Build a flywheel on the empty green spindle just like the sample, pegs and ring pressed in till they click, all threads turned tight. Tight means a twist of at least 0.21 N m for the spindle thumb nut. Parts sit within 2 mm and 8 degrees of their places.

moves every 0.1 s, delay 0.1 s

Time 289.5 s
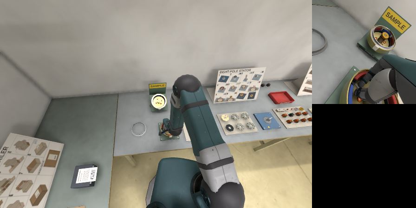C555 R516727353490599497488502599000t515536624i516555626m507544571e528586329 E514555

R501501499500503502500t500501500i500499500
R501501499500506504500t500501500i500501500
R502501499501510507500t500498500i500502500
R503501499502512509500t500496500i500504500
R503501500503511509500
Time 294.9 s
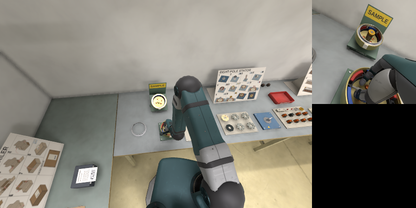C555 R517725353477597505504496600005t515533624i516561625m506544574e529588330 E514555

R499503501500496497500
R500503501
R500504500500499499500
hold
R500502500500500500500
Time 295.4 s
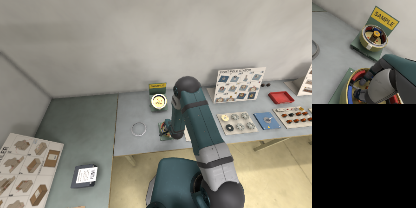C555 R517727353481598504499496600004t516533624i516561625m506544574e529589331 E514555

hold
Rt499499501
hold
hold
R500502500t498499500
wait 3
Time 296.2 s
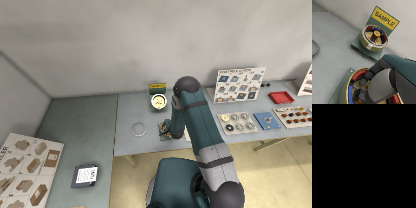C555 R517727353481598504499496600004t516533624i516561625m506544574e529589331 E514555

R500501500498501500500
R500501500496501500500t499504500i500496500
R500501500497501500500
R501500500t500504500i500495500
Rt500505500i501495500
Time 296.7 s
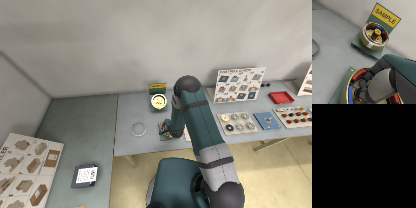C555 R517727353481598500500500600000t515537624i516557626m506544574e529588330 E514555

Rt500504500i501495500
Rt500500499i500499499
Rt500500499m500500499
hold
hold
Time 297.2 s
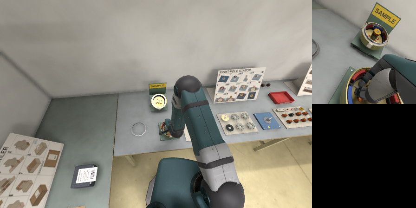C555 R517727353481598500500500600000t516537624i516556625m506544574e529588330 E514555

R500500500m501500499
hold
Rm500500499
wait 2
R500499500
R500498500
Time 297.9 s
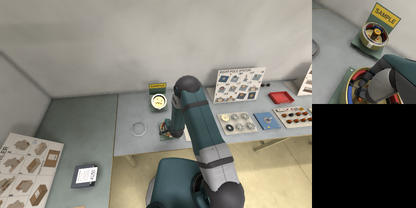C555 R517727353481598500500500600000t515537624i516556625m506544573e529588330 E514555

R500496500
R501496500
hold
hold
hold
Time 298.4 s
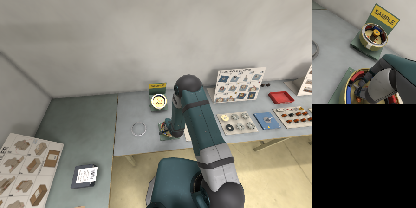C555 R517725353481598500500500600000t515537624i516556625m506544573e530586330 E514555

R500494500
R501488499
R502482499500501500500
R503478500
R507475502499502500500
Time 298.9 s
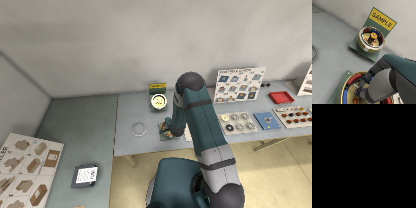C555 R518718353481598501501500600000t515537624i516556625m506544573e531579327 E514555

R514474503499504500500
R527482506500507500500
R538492509500510500500
R544501509500512500500
R545506509500512500500
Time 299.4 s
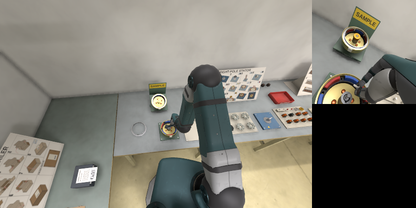C555 R533711356481598503515500599000t515537624i516556625m506544573e542572325 E514555

R545509508500512500500
R545510508500511500500
R545512508500511499500
R544514509500511499500
R541518508500510500500
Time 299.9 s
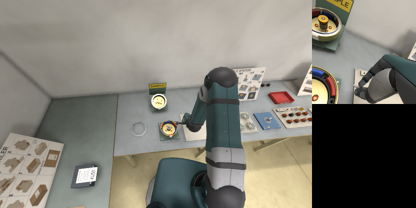C555 R555717361482598506535500594000t515537624i516556625m506544573e557578328 E514555

R538521507500509500500
R528522504500506499500
R517522502501503499500
R508519501
R504516500500501500500
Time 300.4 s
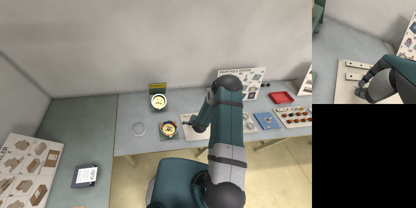C555 R567728363483598509544500590000t515537624i516556625m506544573e566589331 E514555

R502510500
hold
hold
hold
R500505500501501501500
R500509499501503502500
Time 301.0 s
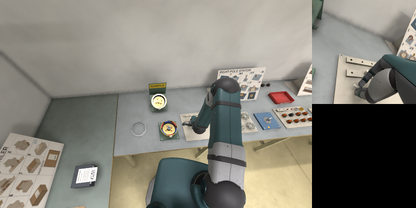C555 R567731364483598509545500589000t515537624i516556625m506544573e567592332 E514555

R501508499503507504500
R502505499504510507500
R502502498506513509500
R501501497507514510500
R501502497509514510500
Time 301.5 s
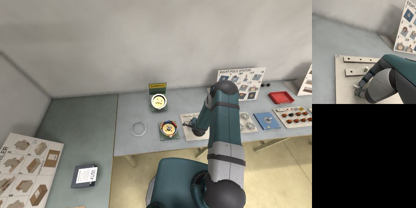C555 R567734363474595519559500581000t515537624i516556625m506544573e568597333 E514555

R502502497509514510500
R502502497510514510500
R501503497511513510500
R501503497512512510500
R501503497513511510500
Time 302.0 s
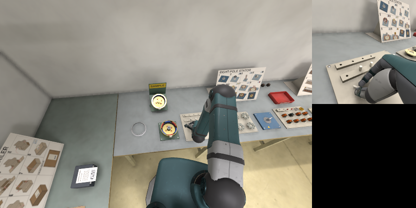C555 R567734363465583543577500564000t516537624i516556625m506544573e569606334 E514555

R501503497514510510500
R501503497514509509500
R500503498512507507500
R500503498509505506500
R500502499505503503500
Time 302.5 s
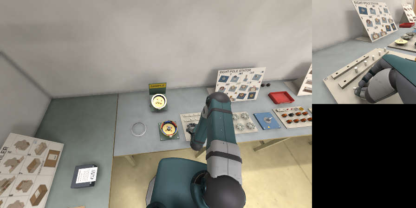C555 R568734362461565566586500551000t516537624i516556625m506544573e570618334 E514555

R501501500503501501500
hold
hold
R500499500
R500497500
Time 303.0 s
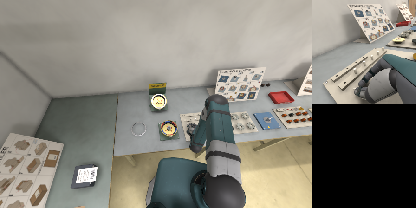C555 R568734362461561569587500549000t516537624i516556625m506544573e570620334 E514555

R500495500
R500495500
R500497500
Rt499503501i500497501m500500502
hold
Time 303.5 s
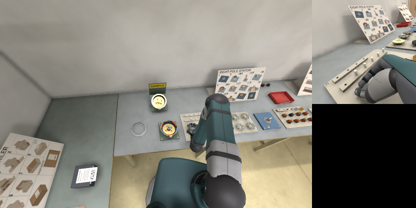C555 R568732362461562569587500549000t516537624i516555625m506544573e570618334 E514555

Rt500504500i501495500
R500498500499500500500
R500494500497499498500i501496499m500500499
R500494500t500502499
R500497500499499499500i500497499m500500498
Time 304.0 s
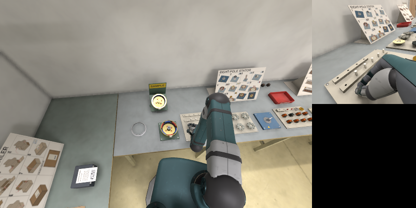C555 R568731362462564567586499550000t515540625i517552626m506544574e570615334 E514555

hold
hold
R502494499498499498500i500499500
R503487498495497495500t500498500i499503500m500500501
R504482497493496493500t500493500i499510500
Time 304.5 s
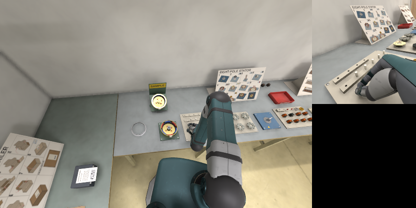C555 R568729362462566565586499551000t515540624i516552626m506544572e571611334 E514555

R504482496492495492500t500491500i498512500m500500502
R504484497493496494500i499510499
R503488498495497496500
R501493499497498497500i500502500
hold
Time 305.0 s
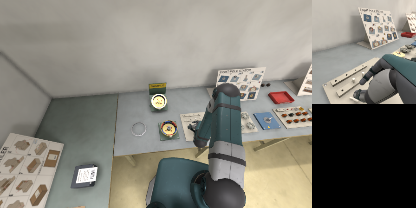C555 R570722360466577554582496558007t515531624i515563625m506544574e572598332 E514555

R500500500
R500500500
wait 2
Rt500498500i499502500
Rt500490502i499513502
Rt500475502i499528502
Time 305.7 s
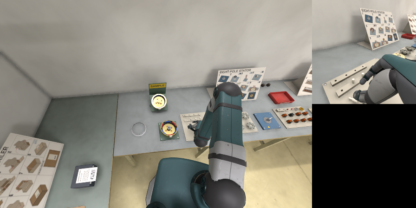C555 R570721360466577553581495558012t515528625i515566626m506544575e572598332 E514555

Rt500465500i499535499
Rt501467497i501529496
hold
hold
Rt500497499
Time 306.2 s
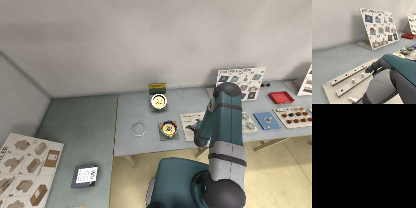C555 R570721360466577553581495558070t516489623i515605624m506544574e572598332 E514555

hold
Rt500511501i500489501
R500501500
R499502501t500513500i500487500
R499502501500500501500t500511495i500487490
R499502501t499512488i500486484
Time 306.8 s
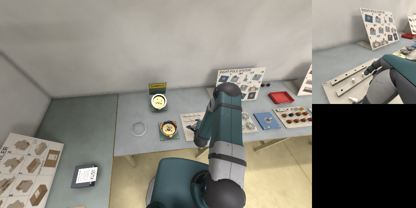C555 R570722360466577553581496558051t516501624i515591625m506544574e572599332 E514555

R500502501t500512483i501489484
R500502501t500510487i501491491
R500502501t501513492i501490497
R499502501i501489499
R499502501500500501500t502511499
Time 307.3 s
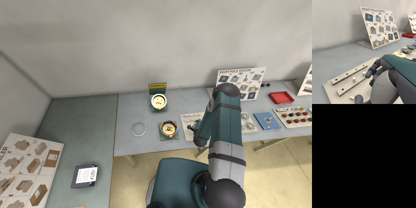C555 R570723361465577553581496558022t516520607i517571608m506544574e571600333 E514555

R500502501i500495500
R500502500t501505500i501496500
R500502500t500501500i500499500
R499502501500500501500t499495500i500499500m500500499
R499502501t499500500i500499500m500499500
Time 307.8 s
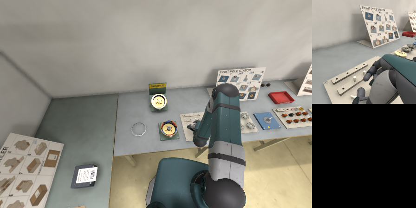C555 R569724361465577554581497558010t518529606i518564608m506544574e571601333 E514555

R499502501t500499500i500499500m500500499
R500502501
R500502501t500500499i500499500m500501500
R500502501
R499502501500500501500t500501500m500500501
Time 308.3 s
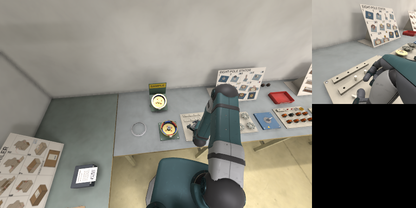C555 R569725362464577554581497558011t517528606i518563608m506544573e571602333 E514555

Rm500499500
R499502500m500500499
R500502501t500502500m500500501
R500502501t500501500m500501500
R499502501500500501500
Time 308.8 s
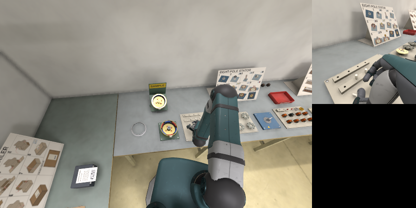C555 R569726362464576554582498558009t517529606i518563608m506543574e570603333 E514555

R499502501t501501500m500500501
R500502501m500500501
R500502501t500501500
R499502500500500501500
R499502500
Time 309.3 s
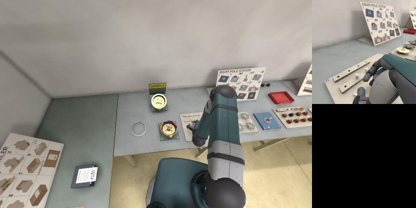C555 R568727363463576554582499558008t518531606i518563608m506544574e570604334 E514555

R499502501
R500502501
R500502501
R499502501
R499503501500500501500
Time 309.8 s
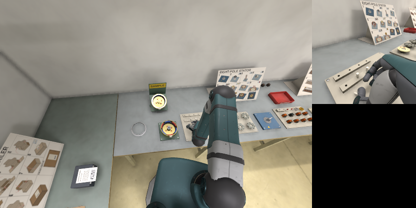C555 R568729363463576554582499558008t517531606i518563608m506544574e570605334 E514555

R500504500
R500505500
R500507500
R500509500
R500510500
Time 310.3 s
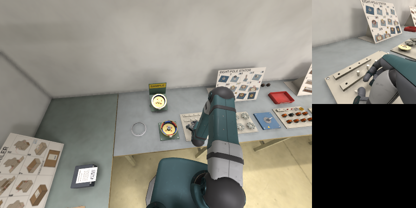C555 R568731363462576554582500557008t517531606i518563608m506544574e570608334 E514555

R500509500
R500508499
R501506500
R501504500
hold
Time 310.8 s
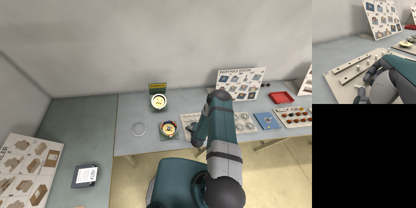C555 R568736363462575554582500557008t517531606i518563608m506544574e570612334 E514555

hold
hold
R500502501501501501500
R499504501502502503500
R499504501502502503500
R499503501502502502500
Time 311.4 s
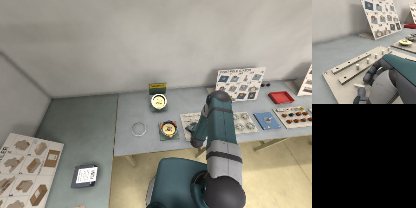C555 R567737363462574556583501556008t517531606i518563608m506544574e569614334 E514555

R500502501
R500502500501501501500
hold
hold
hold
